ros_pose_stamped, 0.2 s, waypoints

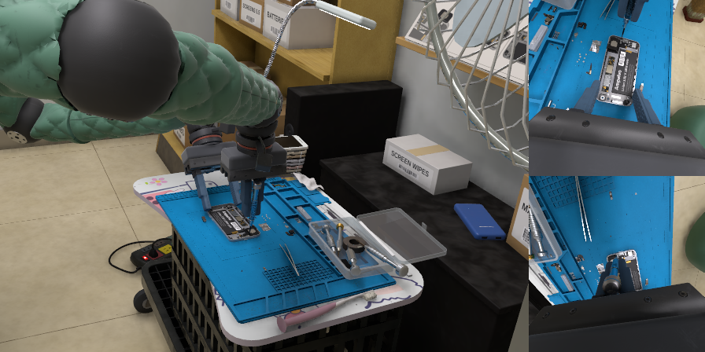R 775 -4 68, 0 0 -100, -95 -30 0, 10. L 729 105 24, 22 -64 -74, -94 -33 0, 57. Base. Camera 645 -1005 618, 14 89 -43, 99 -12 6
right_pose: {position: {x: 0.7754, y: -0.0036, z: 0.0684}, orientation: {x: 0.806, y: -0.592, z: 0.001, w: 0.001}}
right_gripper: {position: 0.0095}
left_pose: {position: {x: 0.7286, y: 0.1047, z: 0.0241}, orientation: {x: 0.762, y: -0.537, z: 0.294, w: 0.210}}
left_gripper: {position: 0.0566}
base: {forward: 0.0000, left: 0.0000, turn_left: 0.000}

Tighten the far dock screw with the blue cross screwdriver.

right_pose: {position: {x: 0.7747, y: -0.0034, z: 0.0689}, orientation: {x: 0.776, y: -0.630, z: 0.000, w: -0.003}}
right_gripper: {position: 0.0003}
left_pose: {position: {x: 0.7287, y: 0.1042, z: 0.0217}, orientation: {x: 0.763, y: -0.538, z: 0.293, w: 0.208}}
left_gripper: {position: 0.0567}
